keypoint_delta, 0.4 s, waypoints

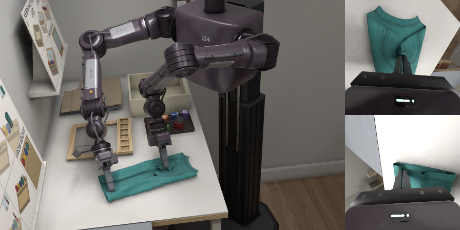R -266 1069 1282, 23 74 -63, -26 67 70, 2. L -79 1061 1393, 14 91 -39, 32 -42 -85, 3. Base. Camera 1096, -3 52 85, 100 5 0

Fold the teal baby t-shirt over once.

R500500499502497496499503502 L501501499498502504500498496 B500500500
